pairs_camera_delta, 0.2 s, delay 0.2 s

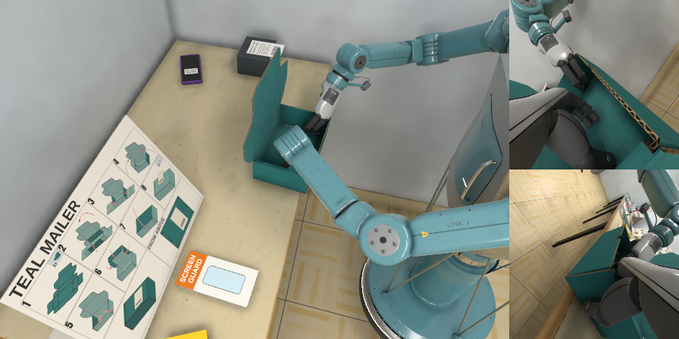R 167 -136 1156, -39 44 81, -35 74 -57, 3, tips 17 43 121, 20 61 123, 4 62 124. L 91 -29 1077, -24 50 83, -35 76 -55, 53, tips 15 -11 124, 21 -79 125, 4 -80 125. Base. Camera 1630, 0 -62 -79

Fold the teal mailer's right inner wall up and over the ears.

R: position x=-1 y=+0 z=-1 rotation rx=-0.1 ry=+0.0 rz=+0.1 grip=-3 thumb thumb_x=+0 thumb_y=+17 thumb_z=-7 index index_x=+0 index_y=-10 index_z=-3 middle middle_x=+1 middle_y=-8 middle_z=-2 | L: position x=+0 y=-3 z=-7 rotation rx=+0.2 ry=+0.4 rz=-0.4 grip=-15 thumb thumb_x=+1 thumb_y=-11 thumb_z=-1 index index_x=+0 index_y=+5 index_z=+0 middle middle_x=+0 middle_y=+3 middle_z=+0 | base forward=+0 left=+0 turn_left=+0.0
